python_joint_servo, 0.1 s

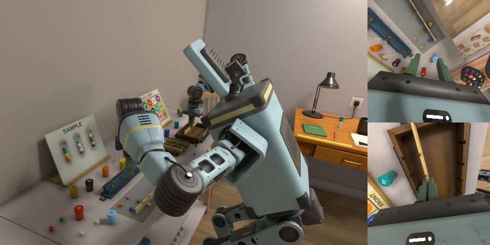R joints 1 130 18 125 108 -55 138, 425 -332 51, 1 -1 -100, -100 1 -1, 3. L joints 151 84 -94 121 -74 109 -102, 380 417 181, 0 0 -100, -62 79 0, 42. Torso joints 300. Base. Camera -41 1084 677, 32 -87 -38, -92 -37 8
right.servo_j([0.020, 2.274, 0.316, 2.177, 1.891, -0.965, 2.403])
right.gripper.move(0.003)
left.servo_j([2.644, 1.463, -1.632, 2.116, -1.298, 1.899, -1.781])
left.gripper.move(0.042)
torso.move(0.300)
base.move(0.000, 0.000, 0.000)

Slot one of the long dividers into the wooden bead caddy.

right.servo_j([0.000, 2.278, 0.313, 2.176, 1.875, -0.947, 2.412])
right.gripper.move(0.000)
left.servo_j([2.644, 1.462, -1.633, 2.115, -1.298, 1.899, -1.781])
